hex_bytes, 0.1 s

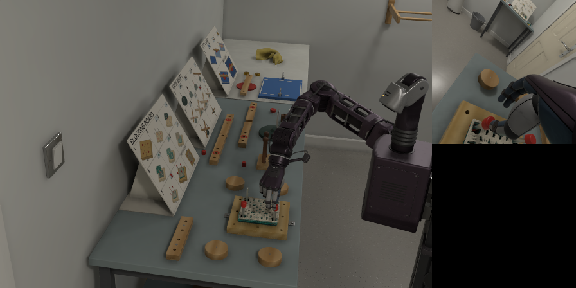R 204 877 1371, 1 100 1, -41 1 -91, 31, tips 13 18 105, 20 62 105, 5 61 105, -9 34 50, -19 35 45. Base. Camera 991, 1 44 90, 100 -3 0

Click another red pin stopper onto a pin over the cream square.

7F98088028087F17FD9DA8008008008037F48038008008008007FE820800800800800800800
